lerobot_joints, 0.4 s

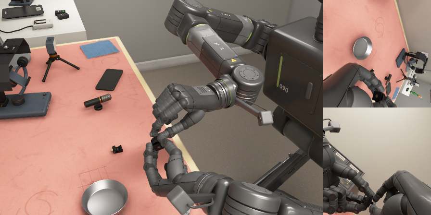R joints 119 2 -101 98 21 -88 97, 583 108 222, 79 -1 -62, 61 10 78, 0, tips 15 37 123, 16 58 124, 6 44 73, -10 40 64, -21 39 58. L joints 84 45 -57 76 130 -65 91, 596 130 214, -13 -97 20, -50 23 83, 14, tips 16 -31 124, 24 -58 125, 7 -61 125, -10 -43 56, -22 -42 51. Torso joints 209. Camera 771 526 616, -34 -74 -58, -91 42 0
{"right_j1.pos": 118.6, "right_j2.pos": 2.3, "right_j3.pos": -100.5, "right_j4.pos": 97.9, "right_j5.pos": 21.0, "right_j6.pos": -88.0, "right_j7.pos": 96.9, "right_grip.pos": 0, "right_thumb_x.pos": 15.4, "right_thumb_y.pos": 36.7, "right_thumb_z.pos": 122.6, "right_index_x.pos": 15.9, "right_index_y.pos": 58.5, "right_index_z.pos": 124.3, "right_middle_x.pos": 6.3, "right_middle_y.pos": 43.6, "right_middle_z.pos": 72.7, "right_ring_x.pos": -9.7, "right_ring_y.pos": 40.2, "right_ring_z.pos": 64.4, "right_little_x.pos": -21.4, "right_little_y.pos": 39.2, "right_little_z.pos": 58.1, "left_j1.pos": 84.1, "left_j2.pos": 45.4, "left_j3.pos": -57.2, "left_j4.pos": 75.7, "left_j5.pos": 129.8, "left_j6.pos": -65.2, "left_j7.pos": 90.9, "left_grip.pos": 15, "left_thumb_x.pos": 15.7, "left_thumb_y.pos": -30.9, "left_thumb_z.pos": 123.8, "left_index_x.pos": 24.0, "left_index_y.pos": -58.2, "left_index_z.pos": 125.3, "left_middle_x.pos": 7.3, "left_middle_y.pos": -61.4, "left_middle_z.pos": 124.5, "left_ring_x.pos": -10.1, "left_ring_y.pos": -42.6, "left_ring_z.pos": 56.2, "left_little_x.pos": -21.9, "left_little_y.pos": -41.8, "left_little_z.pos": 50.7, "t1.pos": 208.9}

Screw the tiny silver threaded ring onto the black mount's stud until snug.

{"right_j1.pos": 118.3, "right_j2.pos": 2.4, "right_j3.pos": -100.6, "right_j4.pos": 97.5, "right_j5.pos": 20.7, "right_j6.pos": -87.5, "right_j7.pos": 96.9, "right_grip.pos": 7, "right_thumb_x.pos": 15.4, "right_thumb_y.pos": 31.7, "right_thumb_z.pos": 124.2, "right_index_x.pos": 14.9, "right_index_y.pos": 64.5, "right_index_z.pos": 126.4, "right_middle_x.pos": 6.3, "right_middle_y.pos": 43.6, "right_middle_z.pos": 74.7, "right_ring_x.pos": -9.8, "right_ring_y.pos": 40.2, "right_ring_z.pos": 66.4, "right_little_x.pos": -21.3, "right_little_y.pos": 39.1, "right_little_z.pos": 60.2, "left_j1.pos": 84.1, "left_j2.pos": 45.4, "left_j3.pos": -57.1, "left_j4.pos": 75.7, "left_j5.pos": 129.8, "left_j6.pos": -65.2, "left_j7.pos": 90.9, "left_grip.pos": 0, "left_thumb_x.pos": 18.1, "left_thumb_y.pos": -55.0, "left_thumb_z.pos": 114.7, "left_index_x.pos": 21.7, "left_index_y.pos": -46.6, "left_index_z.pos": 120.6, "left_middle_x.pos": 6.0, "left_middle_y.pos": -47.7, "left_middle_z.pos": 117.8, "left_ring_x.pos": -10.6, "left_ring_y.pos": -42.1, "left_ring_z.pos": 55.9, "left_little_x.pos": -21.5, "left_little_y.pos": -41.8, "left_little_z.pos": 50.6, "t1.pos": 208.9}
